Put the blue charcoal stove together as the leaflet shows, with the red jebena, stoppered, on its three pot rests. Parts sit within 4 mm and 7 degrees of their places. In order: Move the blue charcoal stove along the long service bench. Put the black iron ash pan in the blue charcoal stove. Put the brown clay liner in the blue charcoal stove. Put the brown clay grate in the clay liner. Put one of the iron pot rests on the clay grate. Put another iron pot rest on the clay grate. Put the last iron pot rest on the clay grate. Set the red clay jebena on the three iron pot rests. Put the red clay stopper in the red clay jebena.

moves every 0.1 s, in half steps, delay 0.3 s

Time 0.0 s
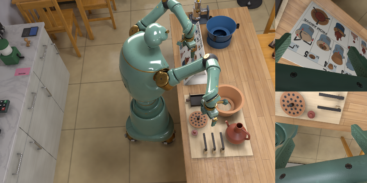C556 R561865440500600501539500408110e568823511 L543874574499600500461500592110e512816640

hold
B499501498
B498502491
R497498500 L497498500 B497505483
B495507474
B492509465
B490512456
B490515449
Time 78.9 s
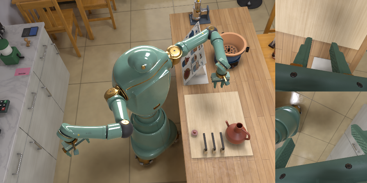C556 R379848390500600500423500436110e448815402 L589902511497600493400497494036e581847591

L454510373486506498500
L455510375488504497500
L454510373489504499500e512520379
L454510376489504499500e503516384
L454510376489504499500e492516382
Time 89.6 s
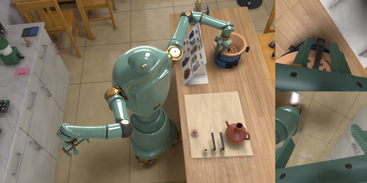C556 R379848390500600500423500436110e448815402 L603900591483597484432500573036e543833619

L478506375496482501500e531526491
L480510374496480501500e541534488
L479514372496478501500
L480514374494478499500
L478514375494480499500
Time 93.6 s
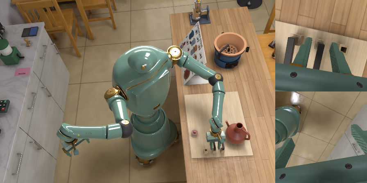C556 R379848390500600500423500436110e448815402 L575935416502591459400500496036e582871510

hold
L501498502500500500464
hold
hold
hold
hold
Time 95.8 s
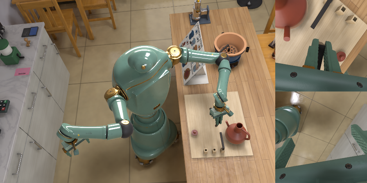C556 R379848390500600500423500436110e448815402 L583909453501595468411486456012e594857543

L523474630518442516500
L524474628517442515500
L525474630517440512500
L524474631517440509500
L524474631517440509500
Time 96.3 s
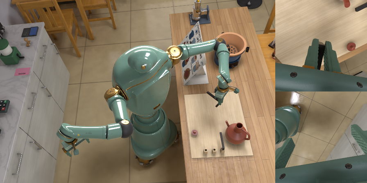C556 R379848390500600500423500436110e448815402 L590902486499598480447483417012e591851570

L524474628517440509500
L525474630518440506500e445486573
L524474631518440504500e444492564
L525474630518440504500
L524472628518440501500
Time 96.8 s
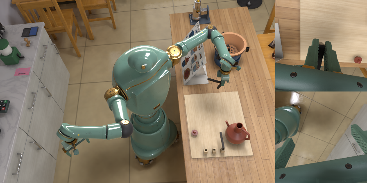C556 R379848390500600500423500436110e448815402 L597895520497600493499493400012e579846594

L524472628520440500500
L524472631519440498500
L527472631519440495500e450482534
L525472630519440495500
L525472630519440492500
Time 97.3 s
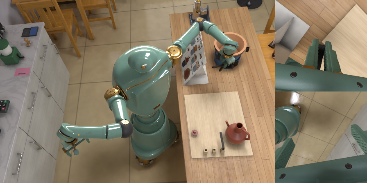C556 R379848390500600500423500436110e448815402 L604889553496600507550508414012e564842609

L525472630519442492500
L527470631520442490500e471462508
L525470633520442487500e477458503
L525472633522442486500e484464500
L527476631520442484500
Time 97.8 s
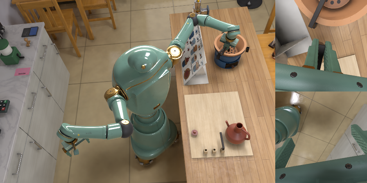C556 R379848390500600500423500436110e448815402 L611882587494598520587515452012e553836615

L527486631519448485500
L525498630519454485500e512496493
L523518614514466489500e512506493
L520536596510478490500
L514546563505488493500
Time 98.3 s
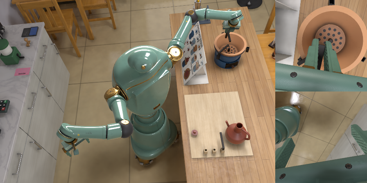C556 R379848390500600500423500436110e448815402 L618876621492594532600507503012e551830615

L506542531
L502526509
hold
hold
hold
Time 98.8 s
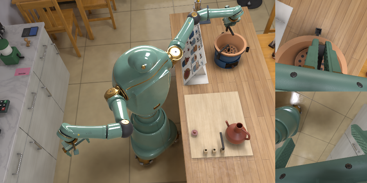C556 R380848390500600500423500436110e448815402 L623885641492592538597500522012e554834614

L493508513
L487520525500498500500
L483530534
L485538532498498501500
L489538521
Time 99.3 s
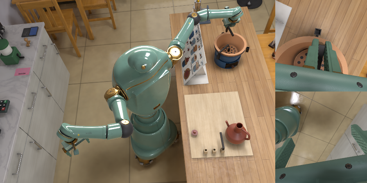C556 R379848390500600500423500436110e448815402 L622887642492592538598500522012e554835614

L496532508
L498524501
L499518498500500500500
hold
hold
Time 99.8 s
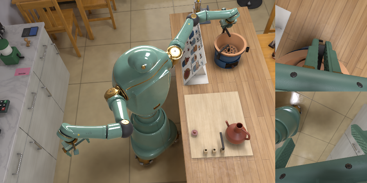C556 R379848390500600500423500436110e448815402 L619896649491592537597500524012e553839616

L500498500
hold
L500502500
L500514500
L499528498
L499530498e501520502
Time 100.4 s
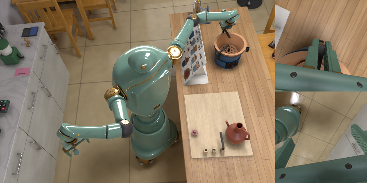C556 R379848390500600500423500436110e448815402 L619899649490592538597500524012e553840616

L498526501
L498518501
L499512498
L499506498
hold
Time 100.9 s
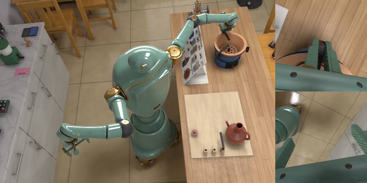C556 R379848390500600500423500436110e448815402 L619905649490592538597500524012e553844616

hold
L500504500498500501524
L500502500
L500494500
L499482498
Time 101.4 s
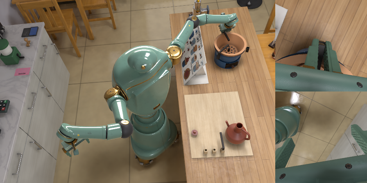C556 R379848390500600500423500436110e448815402 L619906649491592538597500524012e553844616

L498462497
L497450490
L495450461497506502500
L490458426495514507500e484474505
L484476395490530510500e481482508
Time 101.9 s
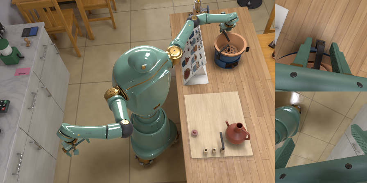C556 R379848390500600500423500436110e448815402 L619903648490592538597500524036e553842616

L481494375484544515500e487490505
L480506371481554518500
L483510374479558519500
L483512374479560519500
L482512370478562517500
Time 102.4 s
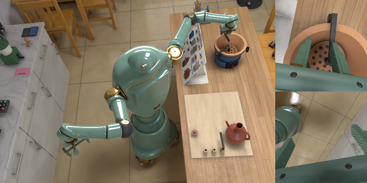C556 R379848390500600500423500436110e448815402 L616895628491594533600508503036e549836617

L481512372478562514500e518512494
L481512372479564512500e525520490
L483512374477564510500
L484510373479564509500
L483510371479564506500
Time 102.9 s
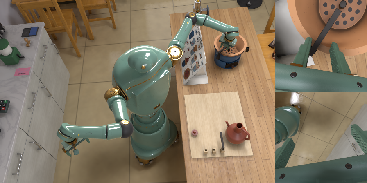C556 R379848390500600500423500436110e448815402 L612898595492597521584518449036e551836616

L483510374478562504500
L481510372478564504500
L483510371478566502500
L484510373480564498500
L483510371479564496500
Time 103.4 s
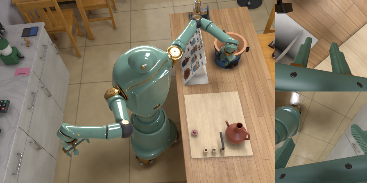C556 R379848390500600500423500436110e448815402 L607900562494599508542510410036e561840611

L483510371479566496500
L483510374479564493500
L483508371480564490500
L484508373481564489500
L483508371482564486500
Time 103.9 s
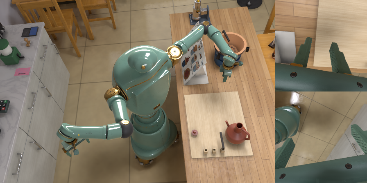C556 R379848390500600500423500436110e448815402 L603903529495600494485493401036e575845599

L484508373482562486500e543518416
L483508371480562485500
L484508373481562482500
L481508372481562479500
L483508374481562479500
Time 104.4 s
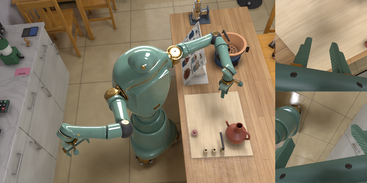C556 R379848390500600500423500436110e448815402 L598906496497598481433484427036e588851579

L482508370483560478500
L483508368484556477500
L484506373487544480500
L483506381489532486500
L486506407493518491500
